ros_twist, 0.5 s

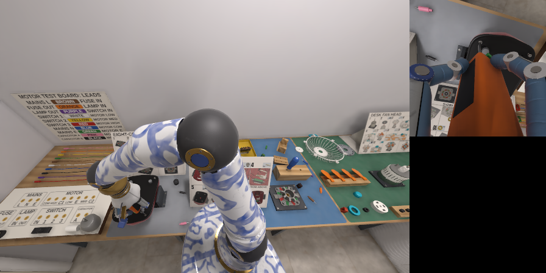R 271 340 1033, 1 1 -100, 46 89 1, 37, tips 0 -21 145, 26 12 145, -27 14 145. Base. Head -15 45. Camera 17 128 1613, 68 -18 -71, -26 -97 0

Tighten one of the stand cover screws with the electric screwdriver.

twist: {linear: {x: 0.000, y: -0.001, z: -0.003}, angular: {x: 0.00, y: 0.00, z: 0.00}}
gripper: {position: 0.022}
thumb: {thumb_x: 0.000, thumb_y: 0.000, thumb_z: 0.000}
index: {index_x: 0.000, index_y: 0.000, index_z: 0.000}
middle: {middle_x: 0.000, middle_y: 0.000, middle_z: 0.000}
cmd_vel: {linear: {x: 0.000, y: 0.000}, angular: {z: 0.000}}
head: {pan: 0.00, tilt: 0.00}
